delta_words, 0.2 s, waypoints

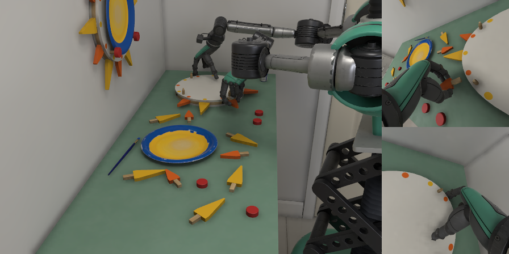R 47 568 1554, 14 98 -13, -70 20 68, 96, tips 16 -12 123, 24 106 124, 7 106 125, -10 40 66, -21 39 60. L 134 561 1281, 2 100 1, 88 -2 47, 24, tips 16 -27 124, 24 -67 125, 7 -66 125, -10 -43 56, -22 -42 51. Base. Camera 603, -1 46 89, 100 3 0

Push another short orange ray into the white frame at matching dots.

R down 1 near 1 tipaway 0t500500501i500500500m500500500r500500499l500500500 L left 6 down 15 away 4 ccw 4 close 15t501488497i499507498m500505498r500500500l500500500 B500500500
